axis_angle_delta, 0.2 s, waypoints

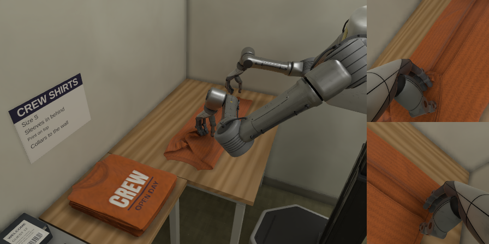R 625 -352 71, -29 -4 -95, 95 13 -30, 32, tips 15 26 134, 25 75 135, 6 75 135, -12 75 131. L 579 64 36, -28 9 -95, -91 30 30, 32, tips 15 -26 134, 25 -75 135, 6 -75 136, -11 -75 132. Base. Camera 85 1054 854, 45 -69 -56, -84 -54 0

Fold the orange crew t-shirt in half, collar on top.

right position: 0.0 0.0 0.0; gripper: 3.2; thumb: 0.0 0.0 0.0; index: 0.0 0.0 0.0; middle: 0.0 0.1 0.0; ring: 0.0 0.0 0.0
left position: 1.5 -0.5 0.2; rotation: -0.15 -0.98 0.15 0.2; gripper: 3.2; thumb: 0.0 0.1 0.0; index: 0.0 0.0 0.0; middle: 0.0 0.0 0.0; ring: 0.0 0.0 0.0
base: 0.0 0.0 0.0
